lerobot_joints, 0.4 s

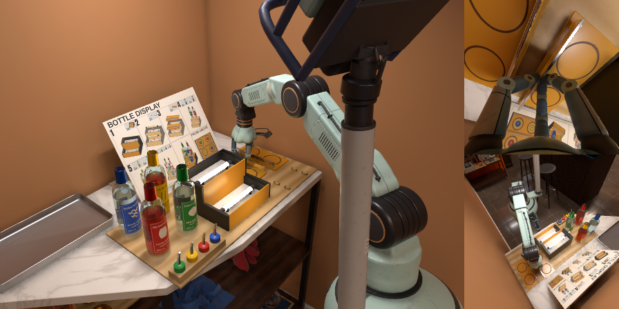R joints 11 47 61 2 62 -113, 623 -118 42, 2 0 -100, -21 98 -1, 0, tips 0 -11 145, 4 3 146, -5 3 145. Torso joints 270. Base. Camera -332 705 806, 67 -54 -51, -63 -78 -1
{"j1.pos": 10.5, "j2.pos": 47.4, "j3.pos": 61.4, "j4.pos": 1.6, "j5.pos": 62.0, "j6.pos": -113.2, "grip.pos": 0, "thumb_x.pos": 0.0, "thumb_y.pos": -11.1, "thumb_z.pos": 145.3, "index_x.pos": 4.0, "index_y.pos": 3.3, "index_z.pos": 145.9, "middle_x.pos": -5.5, "middle_y.pos": 3.4, "middle_z.pos": 144.9, "t1.pos": 270.2, "forward.pos": 0.0, "left.pos": 0.0, "turn_left.pos": 0.0}

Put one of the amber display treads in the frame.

{"j1.pos": 10.8, "j2.pos": 43.5, "j3.pos": 58.5, "j4.pos": 2.1, "j5.pos": 68.8, "j6.pos": -109.5, "grip.pos": 31, "thumb_x.pos": 0.0, "thumb_y.pos": 18.3, "thumb_z.pos": 123.6, "index_x.pos": -32.5, "index_y.pos": -18.4, "index_z.pos": 106.0, "middle_x.pos": 29.2, "middle_y.pos": -17.1, "middle_z.pos": 108.1, "t1.pos": 270.2, "forward.pos": -0.2, "left.pos": -0.2, "turn_left.pos": 0.0}
